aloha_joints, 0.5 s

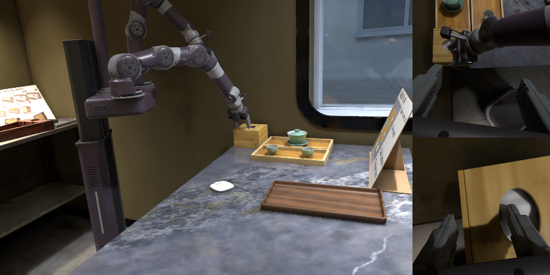R joints -30 81 -2 63 68 18 87, 565 178 97, 27 49 -83, 87 -49 -1, 62. L joints 17 4 2 130 52 38 80, 419 185 418, 42 -39 -82, -67 -74 0, 94. Torso joints 782. Base. Camera 298 -1501 503, 4 96 -26, 100 -6 -8
[0.296, 0.064, 0.027, 2.262, 0.914, 0.668, 1.401, 1.00, -0.524, 1.410, -0.029, 1.107, 1.195, 0.318, 1.515, 0.66, 0.782, 0.000, 0.000, 0.000]

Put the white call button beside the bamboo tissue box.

[0.295, 0.063, 0.027, 2.262, 0.913, 0.668, 1.403, 1.00, -0.438, 1.065, 0.301, 1.293, 1.702, 0.316, 0.951, 0.73, 0.782, 0.000, 0.000, 0.000]
